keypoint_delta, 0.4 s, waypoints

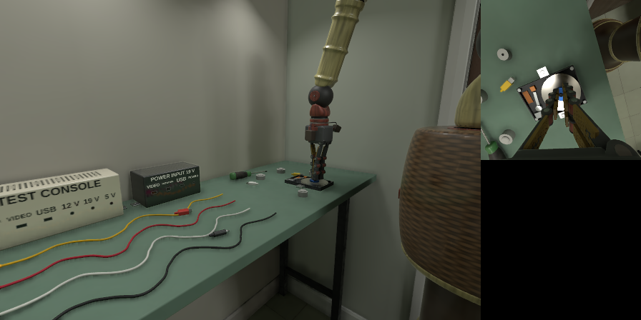R 274 223 828, -1 100 0, 41 1 -91, 7. Camera 1083, 0 19 98, 100 2 0

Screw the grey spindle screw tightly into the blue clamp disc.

R500500493522500497478500507
